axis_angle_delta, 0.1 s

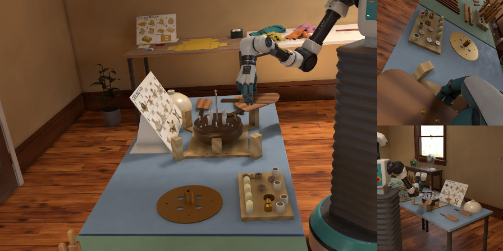R 514 -282 965, -14 -3 -99, 87 48 -13, 70, tips 15 4 124, 24 89 125, 6 88 125, -10 43 56, -22 42 51. Base. Camera 1677 866 1524, -54 -75 -38, -79 61 -9

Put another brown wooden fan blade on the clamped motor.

position: 5.1 4.4 -0.4; rotation: -0.10 -0.08 -0.99 13.1; gripper: 5.5; thumb: 0.2 2.7 -0.2; index: -0.1 -1.4 0.0; middle: -0.1 -1.2 -0.2; ring: 0.0 0.0 0.0; little: 0.0 0.0 0.0
base: 0.0 0.0 0.0
